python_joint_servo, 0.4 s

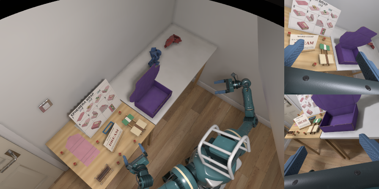R joints 12 62 31 94 -67 90 -25, 432 -431 1146, 56 71 -43, 67 -69 -28, 110. L joints 11 62 57 137 86 -97 -136, 341 383 1244, 91 -15 -39, 1 -92 38, 110. Torso joints 400. Base. Camera 60 525 2461, 41 -29 -86, -55 -84 2
right.servo_j([0.203, 1.089, 0.550, 1.644, -1.175, 1.571, -0.444])
right.gripper.move(0.110)
left.servo_j([0.196, 1.082, 0.994, 2.392, 1.505, -1.688, -2.366])
left.gripper.move(0.110)
torso.move(0.400)
base.move(0.000, 0.000, 0.000)

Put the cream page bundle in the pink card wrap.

right.servo_j([0.042, 1.040, 0.646, 1.783, -1.286, 1.630, -0.479])
right.gripper.move(0.068)
left.servo_j([0.196, 1.083, 0.994, 2.392, 1.505, -1.688, -2.366])
